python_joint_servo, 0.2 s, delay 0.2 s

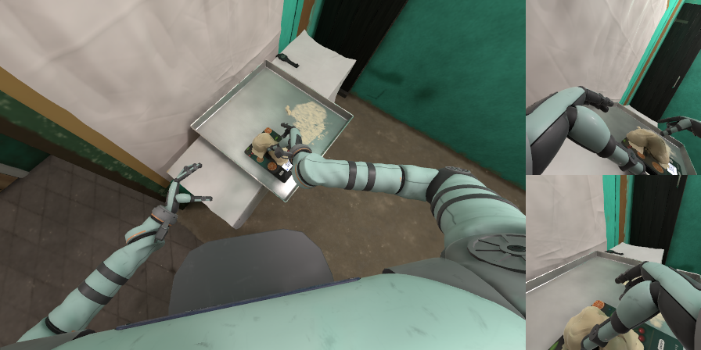R joints 38 51 -63 119 137 80 -60, 501 -133 675, 49 53 -69, 79 -61 9, 61, tips 13 -11 103, 13 89 104, 5 37 66. L joints -3 40 -34 113 18 17 68, 376 104 692, 23 -96 -18, -96 -19 -20, 81, tips 13 10 103, 18 -89 104, 3 -89 105. Torso joints 134. Camera 199 -12 1211, 32 -10 -94, -16 -99 5
right.servo_j([0.664, 0.884, -1.100, 2.081, 2.389, 1.392, -1.055])
right.gripper.move(0.061)
right.move_thumb(0.013, -0.011, 0.103)
right.move_index(0.013, 0.089, 0.104)
right.move_middle(0.005, 0.037, 0.066)
left.servo_j([-0.048, 0.702, -0.586, 1.970, 0.311, 0.299, 1.191])
left.gripper.move(0.081)
left.move_thumb(0.013, 0.010, 0.103)
left.move_index(0.018, -0.089, 0.104)
left.move_middle(0.003, -0.089, 0.105)
torso.move(0.134)

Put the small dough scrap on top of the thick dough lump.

right.servo_j([0.680, 0.887, -1.081, 2.018, 2.414, 1.335, -1.019])
right.gripper.move(0.044)
right.move_thumb(0.013, 0.000, 0.101)
right.move_index(0.013, 0.072, 0.095)
right.move_middle(0.005, 0.036, 0.063)
